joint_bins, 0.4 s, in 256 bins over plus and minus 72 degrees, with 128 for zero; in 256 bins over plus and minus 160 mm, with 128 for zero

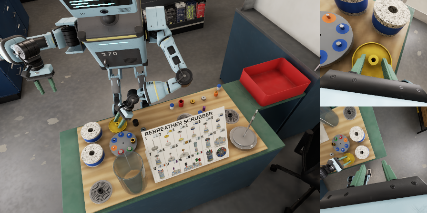R joints 133 65 -78 119 98 -99 47, 452 -307 374, 25 3 -97, 14 -99 0, 46. L joints 86 26 -94 108 36 -46 33, 444 -44 32, 31 -57 -76, -88 -48 0, 46. Torso joints 395. Base. Camera 1188 201 1084, -63 2 -78, 9 100 -5

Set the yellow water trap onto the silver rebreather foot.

128 128 128 128 128 128 128 107 128 128 128 128 128 128 128 39 128 128 128 128
